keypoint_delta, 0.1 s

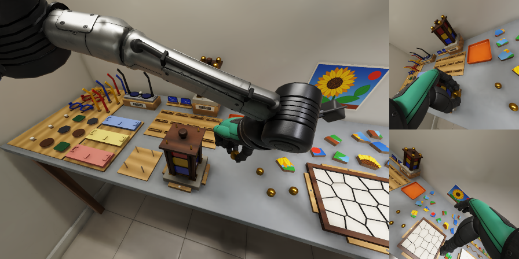R 410 44 188, 0 100 1, 16 -1 99, 96, tips 15 -12 123, 21 106 124, 4 106 125, -13 107 122, -28 104 102. L 94 310 245, 1 100 0, 28 0 -96, 14, tips 15 -31 124, 23 -60 125, 7 -61 125, -10 -41 56, -22 -41 51. Base. Head 9 33. Camera 461, -2 68 73, 100 3 0

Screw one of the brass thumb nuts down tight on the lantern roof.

R499500501 L458465523502500518495500483t501489497i499506498m500505498r500498499l500500500 B500500500
